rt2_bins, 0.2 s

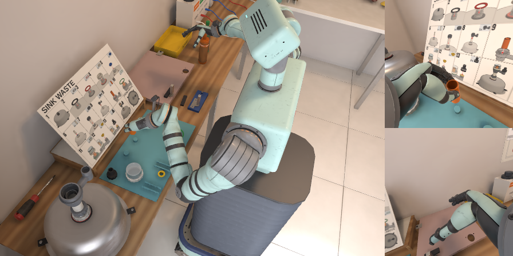R 422 -404 1057, 52 63 -57, 77 -64 0, 81, tips 13 -10 103, 18 89 104, 3 90 105. L 492 28 887, 52 -36 -78, -57 -82 1, 21, tips 13 -22 104, 21 -56 105, 5 -56 106. Base. Camera 30 681 1839, 19 -61 -77, -93 -37 6

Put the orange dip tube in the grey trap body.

0 128 128 128 128 128 128 0 128 128 128 128 128 128 128 128 128 127 140 162 131 132 132 235 128 128 128 128 128 128 128 128 128 128 128 128
